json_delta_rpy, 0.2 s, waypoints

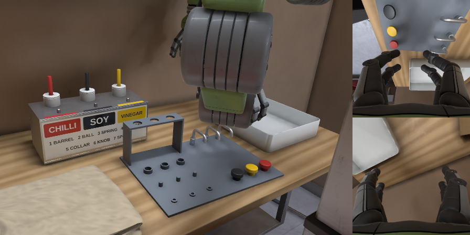R 717 -233 257, 0 0 -100, 39 92 0, 126, tips 18 -74 147, 18 74 147, -18 74 147, -18 -74 147. L 313 -136 167, 0 -23 -97, 100 -1 1, 48, tips 18 32 147, 18 -32 146, -18 -32 147, -18 32 146. Base. Camera -247 537 501, 74 -55 -39, -57 -82 6

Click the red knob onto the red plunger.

{"right": {"position": {"x": 0.9, "y": 0.5, "z": -0.2}, "rotation": {"roll": -0.2, "pitch": -0.2, "yaw": 0.1}}, "left": {"position": {"x": -64.8, "y": -40.0, "z": -60.0}, "rotation": {"roll": -2.6, "pitch": 0.4, "yaw": -8.9}, "thumb": {"thumb_x": 0.0, "thumb_y": 0.2, "thumb_z": 0.0}, "index": {"index_x": 0.0, "index_y": 1.0, "index_z": 0.0}, "middle": {"middle_x": 0.0, "middle_y": -0.2, "middle_z": 0.0}, "ring": {"ring_x": 0.0, "ring_y": 0.2, "ring_z": 0.0}}, "base": {"forward": 0.0, "left": -0.1, "turn_left": 0.0}}
